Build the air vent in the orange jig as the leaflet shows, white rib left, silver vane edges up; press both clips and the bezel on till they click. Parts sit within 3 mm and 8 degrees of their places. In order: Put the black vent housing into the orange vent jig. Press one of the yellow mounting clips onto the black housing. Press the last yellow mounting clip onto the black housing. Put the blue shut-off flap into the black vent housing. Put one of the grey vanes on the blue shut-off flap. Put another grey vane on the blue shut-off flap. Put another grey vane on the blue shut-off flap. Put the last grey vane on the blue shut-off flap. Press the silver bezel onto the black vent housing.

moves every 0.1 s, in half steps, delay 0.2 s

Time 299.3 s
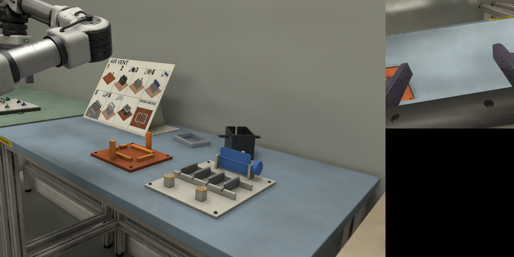C514 R371533501500600499419501558110e441500451

hold
B505500500
B517499500
B533497500
B547496500
B555495501
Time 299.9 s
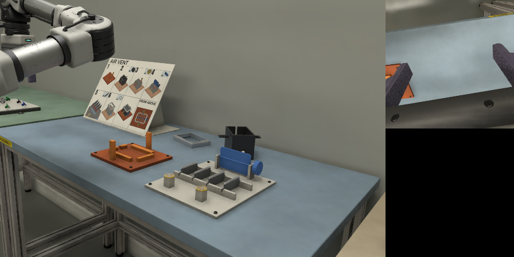C514 R374533504501600500419501558110e443500453

B556496501
B550496500
B539497500
B524498500
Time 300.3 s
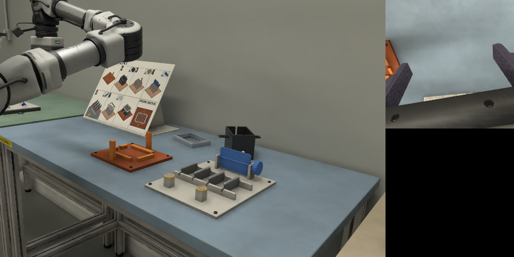C514 R388533522500600499419501558110e457500469

hold
hold
hold
hold
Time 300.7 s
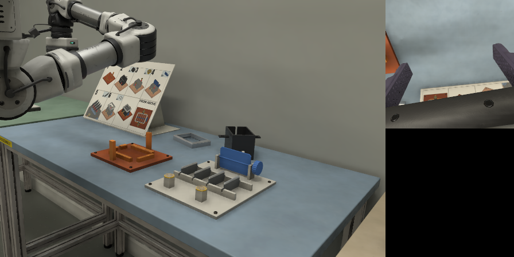C514 R394533528500600499419501558110e464500478

hold
hold
hold
R527502497500514500488e518476473
R557506493500528500500e537468450
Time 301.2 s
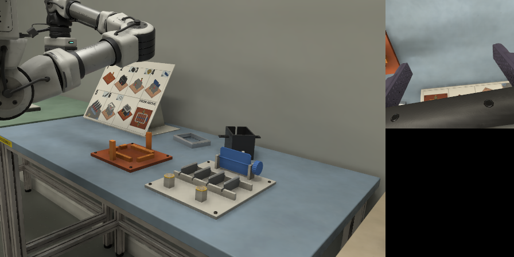C514 R394533528500600499419501558110e464500478

R577504491500536500500
R579506492500536500500
R579508492500538500500
R582508490500538500500
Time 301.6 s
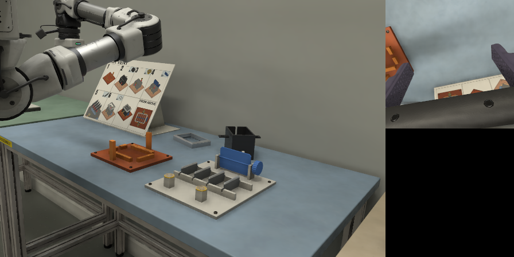C514 R403534527500600500429501571099e470496470

R582506490500538500500
R581506492500538500500
R579506492500538498500
R580506490500538498500
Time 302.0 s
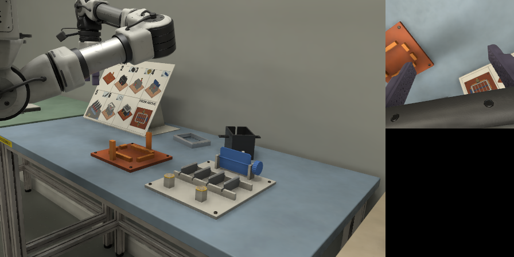C514 R420535525500600500451500587098e479497459

R580506490500538500500
R581508492500538500500
R581508492500538500500
R580508490500538500500
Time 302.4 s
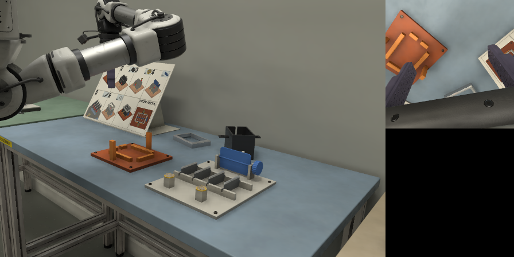C514 R437537523500600500477500597098e485497449

R580506490500538500500
R581506492500538500500
R581508492500538500500
R579508492498538500500
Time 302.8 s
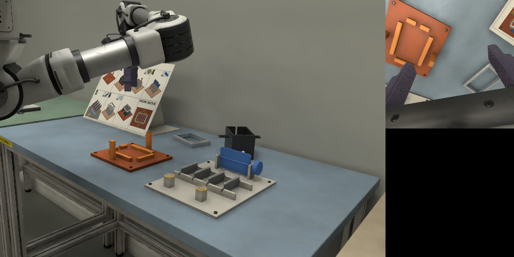C514 R453538521500600500504500600098e489498440

R580506490500538498500
R580506490500538498500
R580508490500538500500
R579508492500538500500
